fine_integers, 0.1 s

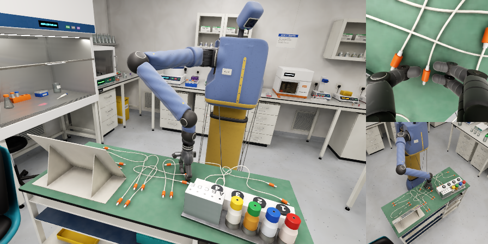R 671 -164 2, -1 0 -100, -87 -50 1, 24, tips 0 -24 158, 15 22 160, -15 23 160. Base. Camera 1572 50 718, -89 -25 -38, -29 95 6
67092,-16412,207,27175,-15711,-141,2362,0,-2372,15819,1517,2214,15981,-1517,2265,15972,0,0,0

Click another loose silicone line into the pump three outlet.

67109,-16433,120,27175,-15715,-148,1712,0,-2022,15819,1517,1764,15981,-1517,1865,15972,0,-1,0
